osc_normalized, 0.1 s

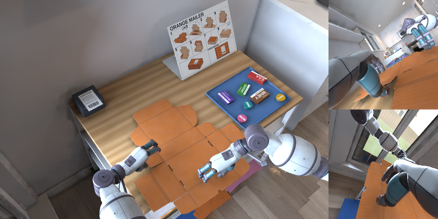R 575 -10 844, 8 23 -97, 28 93 24, 55, tips 21 20 154, 30 95 155, 6 95 154. L 803 140 847, 13 -69 -71, -13 70 -70, 56, tips 21 -20 153, 30 -96 155, 6 -96 154. Base. Camera 275 486 1996, 48 -37 -79, -60 -80 1

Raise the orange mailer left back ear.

[0.079, -0.068, 0.018, -0.103, 0.037, -0.022, 0.08, 0.000, 0.000, 0.000, 0.000, 0.000, 0.000, 0.000, 0.000, 0.000, 0.000, 0.000, 0.000, 0.000, 0.000, 0.000, 0.06, 0.000, 0.000, 0.000, 0.000, 0.000, 0.000, 0.000, 0.000, 0.000, 0.000, 0.000, 0.000]
